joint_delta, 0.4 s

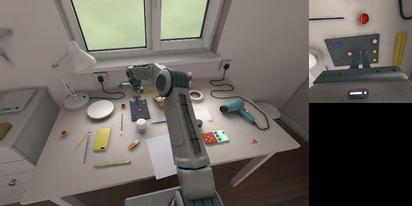R joints 4 55 28 65 -25 65 114, 703 113 803, 0 0 -100, 100 -1 0, 10. Torso joints 403. Base. Head -11 42. Camera 6 134 1421, 72 -14 -67, -20 -98 0

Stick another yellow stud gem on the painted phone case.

R594373511666532463459495 B500500500
